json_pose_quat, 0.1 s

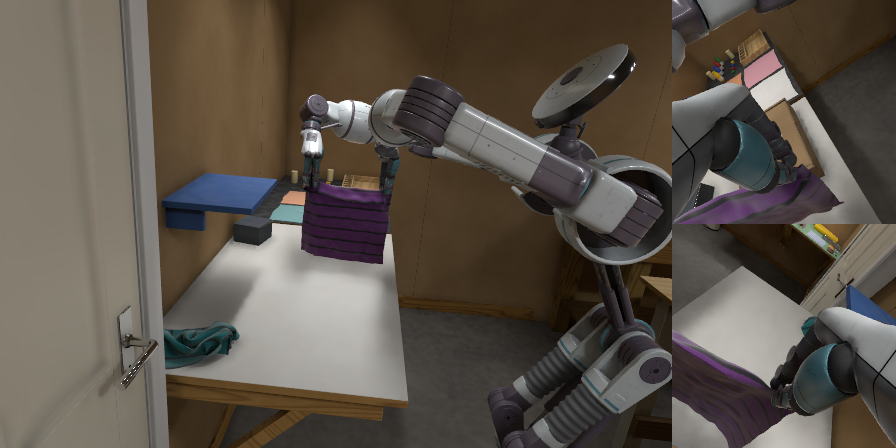R 793 -307 1140, 0 0 -100, 0 100 0, 0, tips 21 46 155, 31 63 155, 5 58 153. L 543 -309 1134, 0 0 -100, 0 100 0, 0, tips 21 -47 154, 30 -64 155, 6 -59 154. Base. Camera 635 1225 1509, 4 -95 -32, -100 -7 7
{"right": {"position": [0.793, -0.307, 1.140], "rotation": [0.002, 0.001, -1.000, -0.001], "gripper": 0.000, "thumb": [0.021, 0.046, 0.155], "index": [0.031, 0.063, 0.155], "middle": [0.005, 0.058, 0.153]}, "left": {"position": [0.543, -0.309, 1.134], "rotation": [0.000, -0.002, -1.000, -0.002], "gripper": 0.000, "thumb": [0.021, -0.047, 0.154], "index": [0.030, -0.064, 0.155], "middle": [0.006, -0.059, 0.154]}, "base": [0.000, 0.000, 0.000]}

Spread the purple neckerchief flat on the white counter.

{"right": {"position": [0.793, -0.305, 1.134], "thumb": [0.025, 0.082, 0.140], "index": [0.028, 0.041, 0.146], "middle": [0.007, 0.051, 0.149]}, "left": {"position": [0.543, -0.307, 1.129], "rotation": [0.000, -0.002, -1.000, -0.004], "thumb": [0.025, -0.080, 0.140], "index": [0.029, -0.042, 0.146], "middle": [0.007, -0.051, 0.149]}}
